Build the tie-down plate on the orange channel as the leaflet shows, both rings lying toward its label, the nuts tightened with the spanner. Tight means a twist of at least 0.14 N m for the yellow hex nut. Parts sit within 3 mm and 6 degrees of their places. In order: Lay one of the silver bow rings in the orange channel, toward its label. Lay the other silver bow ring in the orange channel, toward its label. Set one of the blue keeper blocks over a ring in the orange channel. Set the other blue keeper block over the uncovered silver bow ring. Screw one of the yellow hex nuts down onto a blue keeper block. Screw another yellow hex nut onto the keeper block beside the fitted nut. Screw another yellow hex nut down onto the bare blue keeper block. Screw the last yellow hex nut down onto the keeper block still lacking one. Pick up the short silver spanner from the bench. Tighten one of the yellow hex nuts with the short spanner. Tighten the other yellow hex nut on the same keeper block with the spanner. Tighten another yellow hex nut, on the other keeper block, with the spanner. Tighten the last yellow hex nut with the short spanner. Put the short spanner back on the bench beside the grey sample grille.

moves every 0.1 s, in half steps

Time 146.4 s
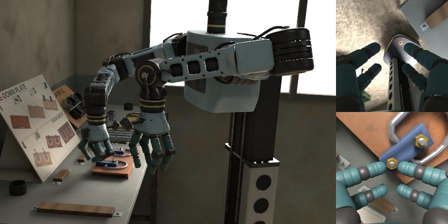C514 R446625586500600500577500436013t519485609i519514609m481514609r481486609e454558662 L492591498501600499431501572033t519525631i519475631m481475631r481525631e562518475

R523498491500344500500
R525498497500344500500
R526500501498344501500
R521502505500372500500
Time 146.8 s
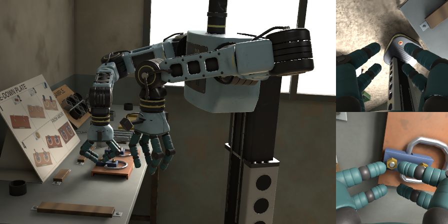C514 R450625585500600500598500520013t519485609i519514609m481514609r481486609e453555660 L492591498501600499431501572033t519525631i519475631m481475631r481525631e562518475

R514500505500420500500
hold
hold
hold
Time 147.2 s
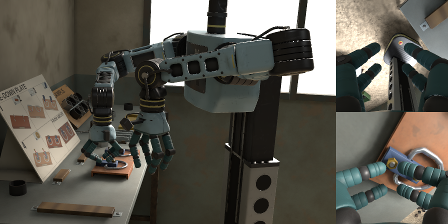C514 R451625585500600500590500544013t519485609i519514609m481514609r481486609e453554660 L492591498501600499431501572033t519525631i519475631m481475631r481525631e562518475

hold
R500500503498510501500t500505500i500495500m500495500r500505500
R498500501498526501500
R491500502500566500500t500505500i500495500m500495500r500505500e500502497
R484500499500608500500t500505500i500495500m500495500r500505500
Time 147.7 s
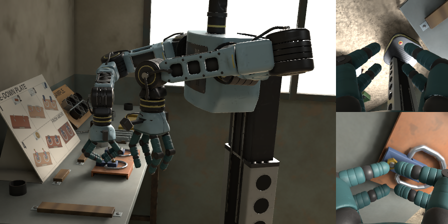C514 R450625585500600499595500530004t519490609i519510609m481510609r481490609e453555660 L492591498501600499431501572033t519525631i519475631m481475631r481525631e562518475

R480500503500638500500t500500501i500499500m500495500r500505500
R478500507500650500500t500499500m500495500r500505500
R479502513500654500500t500502498i500497498m500499499r500501499
R480500517500656500500t500504498i500495497m500498497r500502497
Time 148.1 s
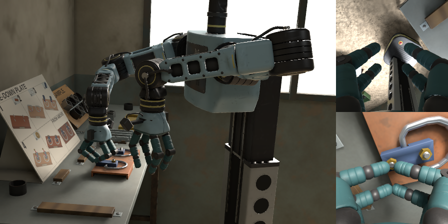C514 R447625585500600500587500451004t519490610i519510610m481507610r481493610e454558661 L492591498501600499431501572033t519525631i519475631m481475631r481525631e562518475

R485500521500656500500t500506497i500492495m500495495r500504495e509516518
R489500525500656500500e510516520
R495502526500656500500t500505496e510516520
R500502527500656500500i500492494m500496497
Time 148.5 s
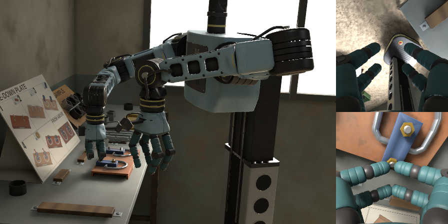C514 R444625588500600500516500401004t519490610i519511610m481506608r481494607e456561664 L492591498501600499431501572033t519525631i519475631m481475631r481525631e562518475

R505502526500656500500
R511502525500656500500
R517500523500656500500
R519500519500654500500e517526517
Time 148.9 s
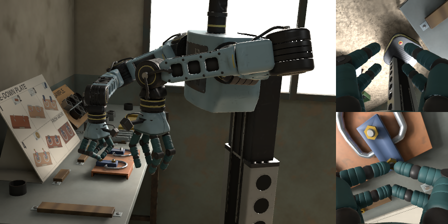C514 R446625592500600500433500426004t519490609i519510610m481506608r481494607e458565668 L492591498501600499431501572033t519525631i519475631m481475631r481525631e562518475

R522500513500654500500e517526513
R524500509500656500500e518528507
R525500504500656500500e520534503
R524500499500656500500e522536496
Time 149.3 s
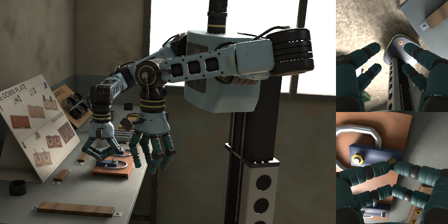C514 R449625594500600500400500506004t519490609i519510610m481506608r481494607e461570670 L492591498501600499431501572033t519525631i519475631m481475631r481525631e562518475

R522500493500656500500e522538489
R520500490500648500500e521536485
R514500492500606500500
R508500497499558498500
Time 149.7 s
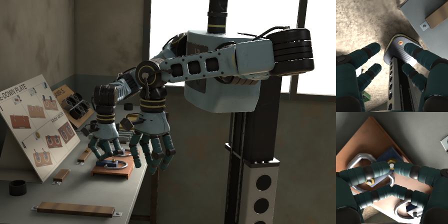C514 R452625592500600500432500573004t519490609i519510610m481506608r481494607e465576668 L492591498501600499431501572033t519525631i519475631m481475631r481525631e562518475

hold
hold
R502500503
hold
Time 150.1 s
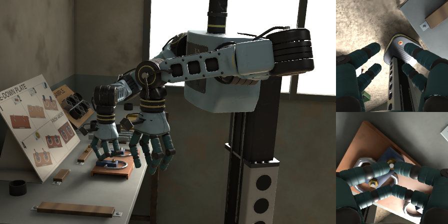C514 R453625592500600500444500583004t519490609i519510610m481506608r481494607e465576667 L492591498501600499431501572033t519525631i519475631m481475631r481525631e562518475

R501500504500494500500t500503499i500496498m500498499r500502499
R501500504500486500500t500499500i500499500m500501500r500501500
R497500510500454500500t500498500i500502500m500502500r500498500
R491500512500412500500t500495500i500505500m500504500r500496500
